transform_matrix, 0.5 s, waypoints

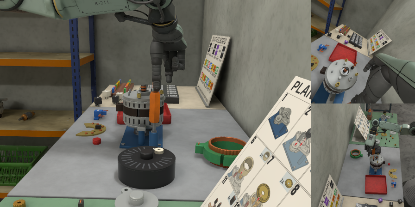R 638 -239 182, 2 2 -100, 73 69 3, 62, tips 20 -1 149, 20 108 150, 7 52 89, -13 49 80. Base. Camera 237 -950 323, 45 86 -25, 89 -46 2
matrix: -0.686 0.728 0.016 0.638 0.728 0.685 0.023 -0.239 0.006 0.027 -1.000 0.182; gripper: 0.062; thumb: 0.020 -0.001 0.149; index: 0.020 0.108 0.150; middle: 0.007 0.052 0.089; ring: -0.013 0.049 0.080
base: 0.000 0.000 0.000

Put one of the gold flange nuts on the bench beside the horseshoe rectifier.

matrix: -0.785 0.618 0.030 0.666 0.619 0.784 0.044 -0.214 0.004 0.053 -0.999 0.164; gripper: 0.032; thumb: 0.021 0.021 0.132; index: 0.022 0.088 0.130; middle: 0.008 0.052 0.090
